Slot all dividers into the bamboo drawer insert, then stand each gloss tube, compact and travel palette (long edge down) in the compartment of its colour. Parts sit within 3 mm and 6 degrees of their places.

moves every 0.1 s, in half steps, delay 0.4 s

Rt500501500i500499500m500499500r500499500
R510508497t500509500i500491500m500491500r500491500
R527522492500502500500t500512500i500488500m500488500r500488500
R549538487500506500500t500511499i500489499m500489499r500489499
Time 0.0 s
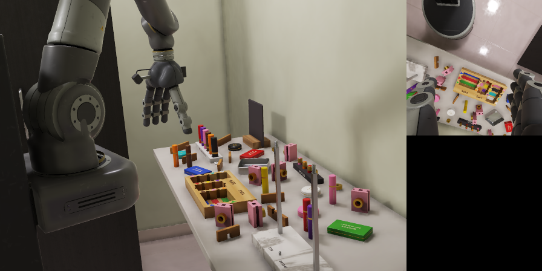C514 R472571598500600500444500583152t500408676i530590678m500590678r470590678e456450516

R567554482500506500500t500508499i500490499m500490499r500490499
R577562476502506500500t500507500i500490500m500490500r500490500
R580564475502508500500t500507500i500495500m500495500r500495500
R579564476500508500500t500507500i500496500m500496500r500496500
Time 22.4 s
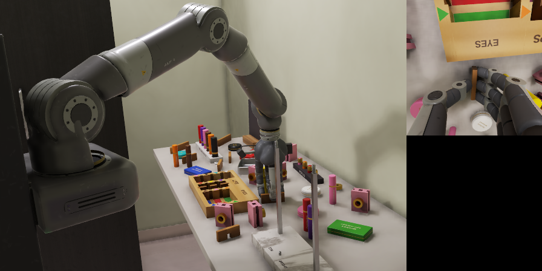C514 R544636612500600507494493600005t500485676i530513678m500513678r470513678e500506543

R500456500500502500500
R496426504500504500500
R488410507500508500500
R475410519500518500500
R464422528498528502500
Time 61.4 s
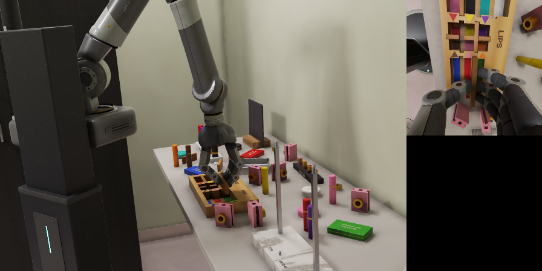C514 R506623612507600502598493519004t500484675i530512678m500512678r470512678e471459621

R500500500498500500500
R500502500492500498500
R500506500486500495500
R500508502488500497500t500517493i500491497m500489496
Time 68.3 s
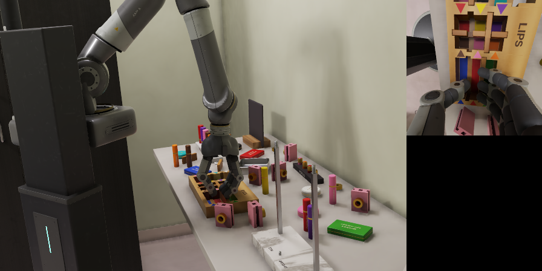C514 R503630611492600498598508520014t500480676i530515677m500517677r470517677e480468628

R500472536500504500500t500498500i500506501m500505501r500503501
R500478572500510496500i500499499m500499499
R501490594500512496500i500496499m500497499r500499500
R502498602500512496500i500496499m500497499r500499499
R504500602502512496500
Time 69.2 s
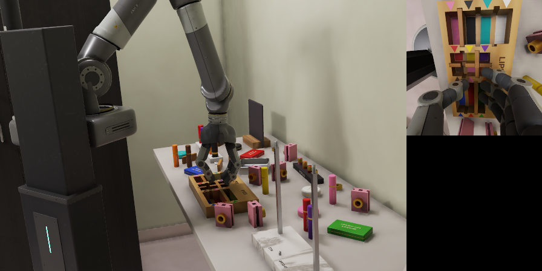C514 R503625631494600498599506512022t500477676i530522679m500522679r470522679e472464642

R502500600502512494500
R502500600500512494500
R502502602500512496500
R500502604500510496500
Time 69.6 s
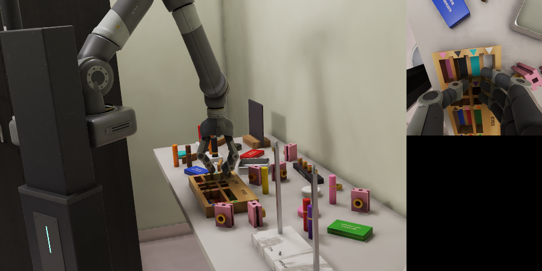C514 R504625654498600499600502503022t500477676i530522678m500522678r470521678e465466658

R500500602500510494500
R502502600500512494500
R502506598500512496500
R502518572500508496500
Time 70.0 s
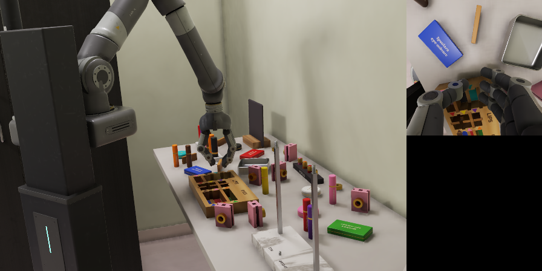C514 R504625674501600499600499495022t500477676i530521678m500522678r470521678e457469672

R502530538
R501524514
R500510502
hold
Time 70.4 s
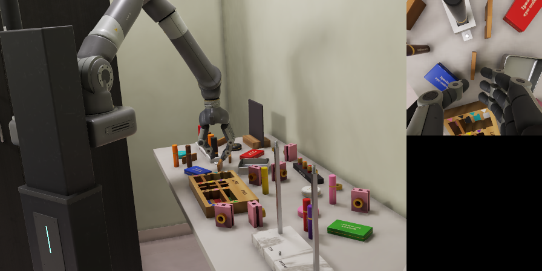C514 R505626699505600499599495485022t500477676i530521678m500522678r470521678e447476686

hold
R500510496500502498500
R498518494
R498522496
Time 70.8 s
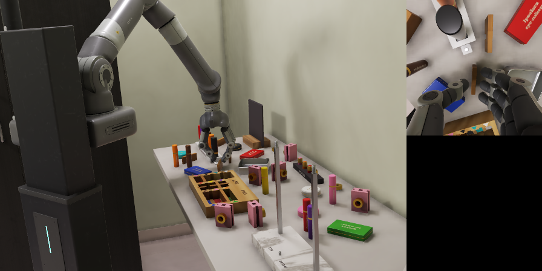C514 R505631705506600498598494484022t500477676i530521678m500522678r470521678e447480690

R500520498
R500512500
hold
hold
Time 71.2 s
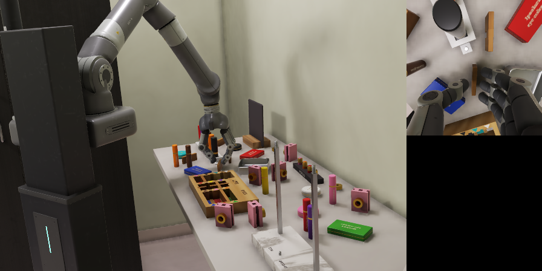C514 R505632704507600499598493483022t500477676i530521678m500522678r470521678e447481690

Rt500504500i500495500m500495500r500496500
Rt500505500i500494500m500494500
Rt500505500r500496500
Rt500505500i500494500m500494500r500496500
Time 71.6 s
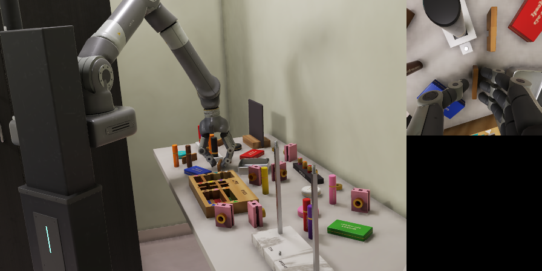C514 R505635704507600499598493483022t500477676i530521678m500522678r470521678e449483691

Rt500505500i500494500m500494500r500496500
Rt500505500i500494500m500494500r500496500
Rt500501500i500494499m500499499r500495500
Rt500504499i500497499m500497499r500499500
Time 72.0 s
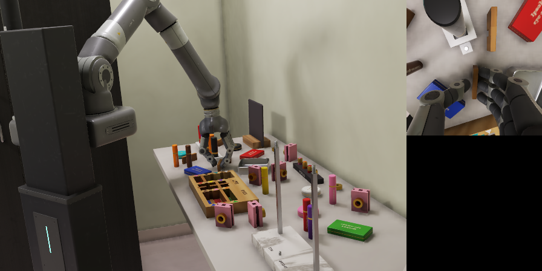C514 R505635704507600499598493483013t500481676i530517678m500517678r470518678e449483691

Rt500511495i500494497m500494497r500496498
Rt500518491i500492496m500490496r500493496
Rt500520491i500490496m500489496r500491496
Rt500519491
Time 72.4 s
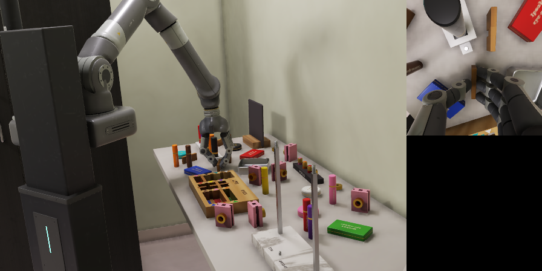C514 R505635704507600499598493483007t500483677i530512679m500513679r470514678e449483691

Ri500490496
hold
hold
R500478498
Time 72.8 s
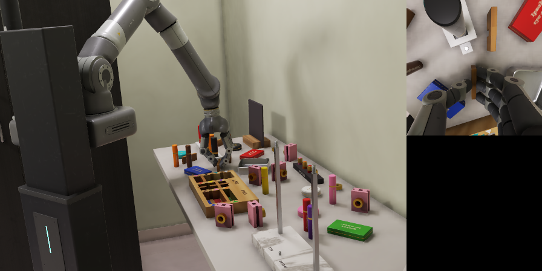C514 R505635704507600499598493483004t500485675i530511678m500512678r470514678e449483691

R500454492502498500500
R502438466502492500500
R504438436500486500500
R507458414500480500500
R508482398500476500500
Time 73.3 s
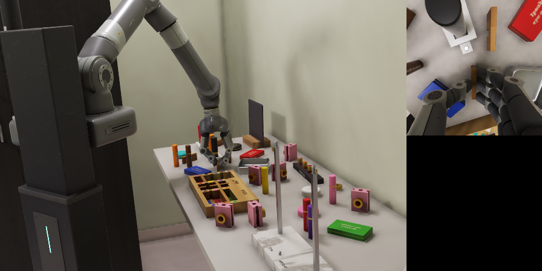C514 R505635704507600498598493483004t500485675i530511678m500512678r470514678e448482690

R506492392498474500500
R506494394498474500500
R506498396500476502500
R506504400500478502500
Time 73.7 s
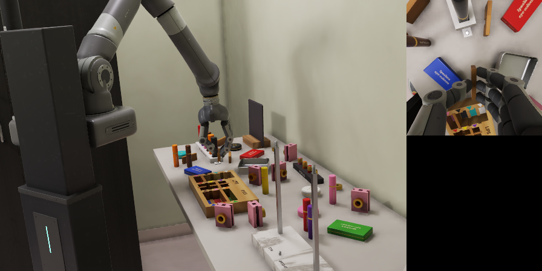C514 R505622694507600500599493491004t500485675i530511678m500512678r470514678e449469678

R504518432500486500500
R502532470500494500500
R500524492498498500500
R502508498
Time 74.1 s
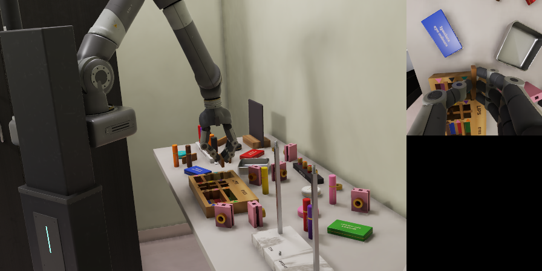C514 R507620668507600502599493513004t500485675i530511678m500512678r470514678e459463661

hold
hold
hold
R500500502492504498500
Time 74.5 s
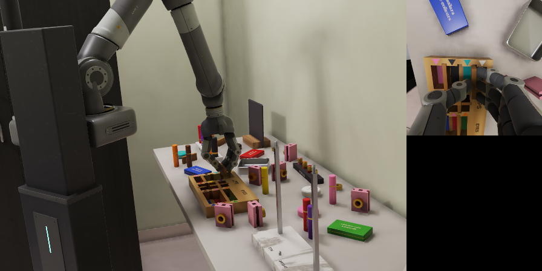C514 R507625658507600502598493520004t500485675i530511678m500512678r470514678e467464653

R500498504482506495500
R500500508482506493500
R500506506
R500508500
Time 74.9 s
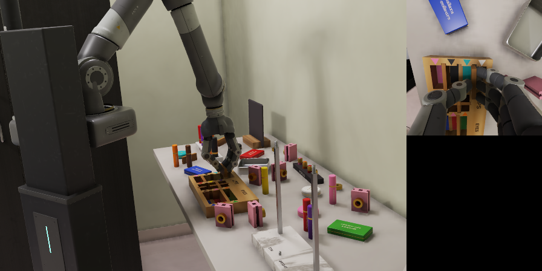C514 R507625658507600502598493520004t500485675i530511678m500512678r470514678e467464654

R500506500
R500506504
R498508504
R500510500504500500500
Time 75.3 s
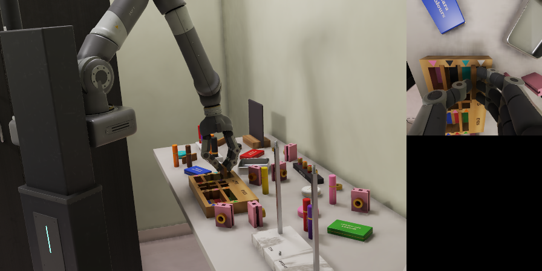C514 R508626659511599492598491517004t500485675i530511678m500512678r470514678e460467667

R500512496510500503500
R500512494514500503500
R500512494514500503500
hold
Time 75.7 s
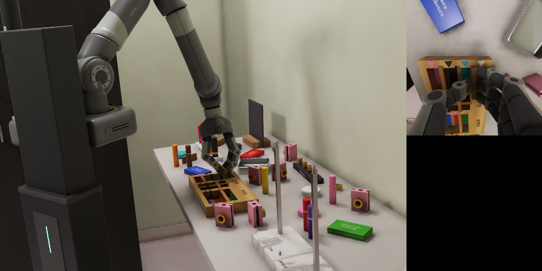C514 R508627659511599492598491517004t500485675i530511678m500512678r470514678e460468667

hold
hold
Rt500513494i500493497m500492497r500493497
Rt500504498i500498499m500498499r500498499
